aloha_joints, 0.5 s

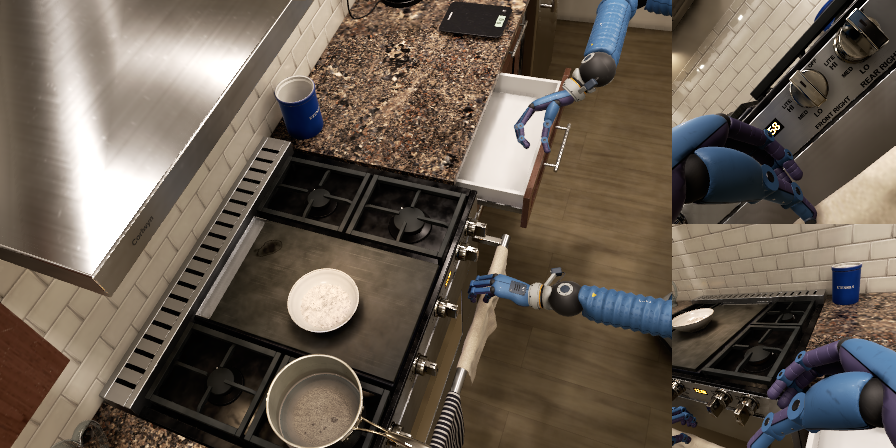R joints 46 73 -41 125 37 -59 118, 713 -376 1057, 55 56 -62, 71 -71 0, 37, tips 14 15 144, 23 68 142, 6 67 142, -11 69 137. L joints 73 11 -93 59 -12 -8 91, 979 -178 797, 46 -41 -79, -59 53 -62, 23, tips 15 -23 144, 23 -61 142, 6 -61 142, -11 -62 137. Torso joints 367. Camera 1418 565 2310, -9 -61 -79, -92 36 -17
[1.279, 0.186, -1.620, 1.027, -0.211, -0.142, 1.595, 0.20, 0.015, -0.023, 0.144, 0.023, -0.061, 0.142, 0.006, -0.061, 0.142, -0.011, -0.062, 0.137, 0.801, 1.275, -0.707, 2.178, 0.651, -1.027, 2.056, 0.32, 0.014, 0.015, 0.144, 0.023, 0.068, 0.142, 0.006, 0.067, 0.142, -0.011, 0.069, 0.137, 0.367]

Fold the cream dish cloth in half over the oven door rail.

[1.274, 0.173, -1.610, 1.005, -0.215, -0.132, 1.592, 0.21, 0.015, -0.021, 0.144, 0.023, -0.061, 0.142, 0.005, -0.061, 0.143, -0.011, -0.062, 0.137, 0.802, 1.274, -0.707, 2.178, 0.651, -1.027, 2.055, 0.32, 0.014, 0.015, 0.144, 0.023, 0.068, 0.142, 0.006, 0.067, 0.142, -0.011, 0.069, 0.137, 0.367]
